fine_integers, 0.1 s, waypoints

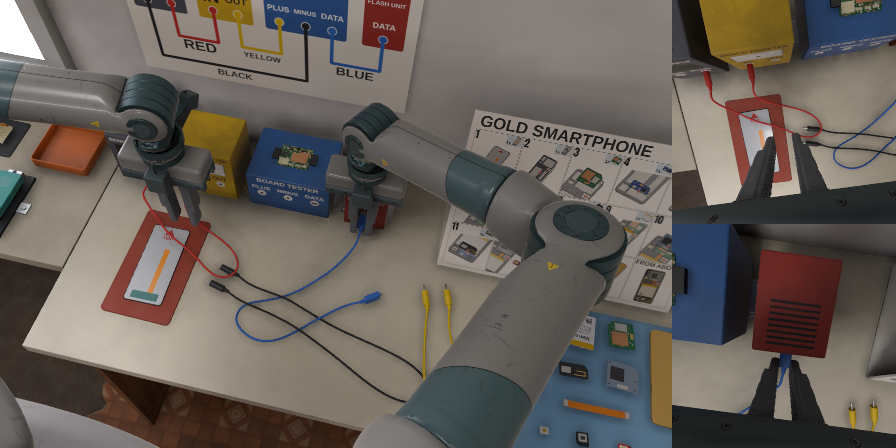R 645 -169 54, 0 0 -100, -1 -100 0, 16. L 545 119 136, 0 0 -100, 0 -100 0, 25. Base. Camera 63 -233 985, 52 10 -85, 23 -97 2
64467,-16872,5408,-31389,224,44,1587,54500,11940,13554,-31410,6,-42,2488,0,0,0

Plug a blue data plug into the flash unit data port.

65492,-17046,5413,-31397,102,67,43,54629,11843,13588,-31410,7,-21,2488,39,-17,-1
